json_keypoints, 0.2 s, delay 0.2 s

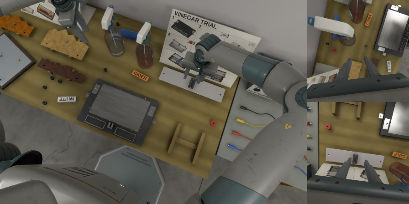R 632 -151 124, -1 2 -100, 0 100 2, 52. L 611 356 204, 0 -13 -99, -91 -41 6, 50. Base. Camera 236 -123 974, 25 11 -96, 38 -92 0
{"right": {"points": [633.7, -153.3, 243.9, 632.5, -186.7, 123.2, 632.3, -114.7, 124.7]}, "left": {"points": [611.0, 371.2, 323.0, 578.6, 341.8, 205.9, 642.4, 370.4, 202.0]}, "base": [0.0, 0.0, 0.000]}

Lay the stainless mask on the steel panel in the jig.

{"right": {"points": [649.0, -164.3, 203.5, 649.4, -199.5, 83.3, 649.1, -127.5, 83.8]}, "left": {"points": [682.8, 391.0, 290.1, 670.2, 350.4, 172.5, 696.0, 415.3, 168.2]}, "base": [0.1, 0.1, 0.000]}
